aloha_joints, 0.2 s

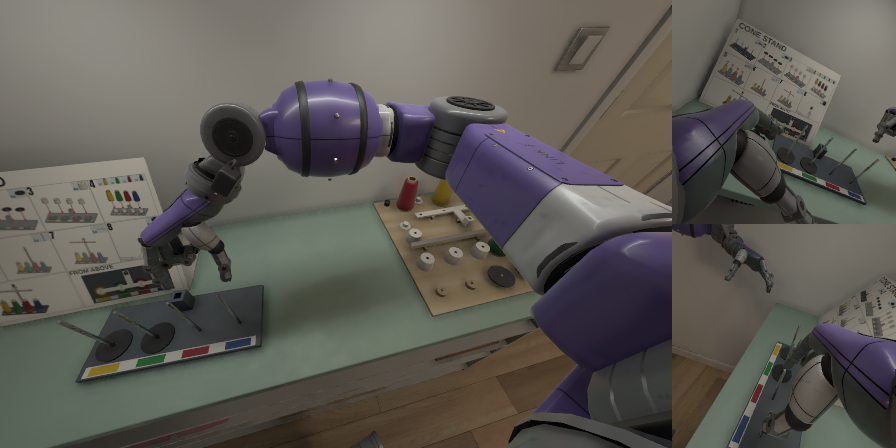R joints 113 32 -83 106 103 -56 5, 421 60 192, -30 11 -95, 32 95 1, 45, tips 15 6 125, 15 88 125, 6 44 74, -10 40 66. L joints 136 120 -119 104 146 -56 -15, 336 395 175, 6 -87 -50, -100 -7 0, 96, tips 15 12 123, 21 -106 124, 4 -106 125, -13 -107 122. Torso joints 409. Base. Head -29 46. Camera 165 -39 490, 61 -34 -72, -48 -87 0
[2.379, 2.088, -2.076, 1.821, 2.555, -0.972, -0.267, 1.00, 0.015, 0.012, 0.123, 0.021, -0.106, 0.124, 0.004, -0.106, 0.125, -0.013, -0.107, 0.122, 1.970, 0.553, -1.457, 1.844, 1.793, -0.986, 0.079, 0.47, 0.015, 0.006, 0.125, 0.015, 0.088, 0.125, 0.006, 0.044, 0.074, -0.010, 0.040, 0.066, 0.409, 0.000, 0.000, 0.000, -0.505, 0.800]

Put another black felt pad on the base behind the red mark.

[2.380, 2.087, -2.080, 1.819, 2.555, -0.971, -0.270, 1.00, 0.015, 0.012, 0.123, 0.021, -0.106, 0.124, 0.004, -0.106, 0.125, -0.013, -0.107, 0.122, 1.916, 0.701, -1.434, 1.924, 1.872, -1.035, -0.083, 0.47, 0.015, 0.006, 0.125, 0.015, 0.088, 0.125, 0.006, 0.044, 0.073, -0.010, 0.040, 0.066, 0.410, 0.000, 0.000, 0.000, -0.503, 0.799]
